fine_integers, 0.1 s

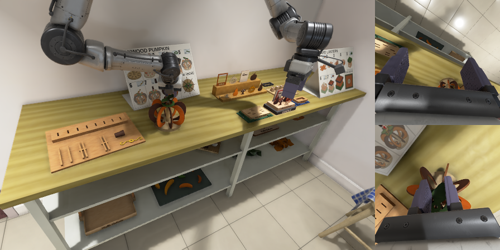R -9 -32 152, -36 37 -85, 72 70 0, 26. L 414 164 280, 5 -4 -100, 12 -99 4, 94. Base. Camera 612 -541 555, -57 58 -59, 67 74 7
-901,-3175,15239,-10190,-24155,-2843,2589,41352,16449,27987,30957,1838,711,9400,0,0,0

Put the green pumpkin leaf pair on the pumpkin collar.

-913,-3126,14878,-10192,-24157,-2848,2348,41338,16440,27983,30955,1838,709,9400,0,4,0
